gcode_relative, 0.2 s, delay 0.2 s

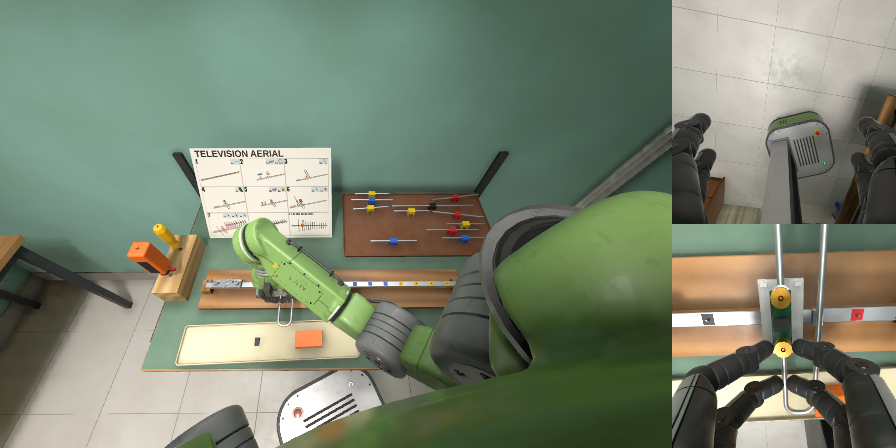R 391 3 77, -6 2 -100, -42 -91 0, 16, tips 18 -17 146, 18 15 146, -18 9 144, -18 -8 144. L 19 541 134, 0 0 -100, 96 -28 0, 126, tips 18 74 147, 18 -74 147, -18 -74 147, -18 74 147. Base. Head -25 55. Camera 96 -29 773, 52 -24 -82, -42 -91 0

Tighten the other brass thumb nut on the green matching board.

T1 G91 G1 X0.4 Y0.2 Z0.2 A0.0 B-0.1 C0.4 S18.7
T1 M100 (thumb) 0.5 -1.0 0.0
T1 M100 (index) 0.0 1.4 0.0
T1 M100 (middle) 0.0 4.0 1.6
T1 M100 (ring) 0.0 -4.9 1.6
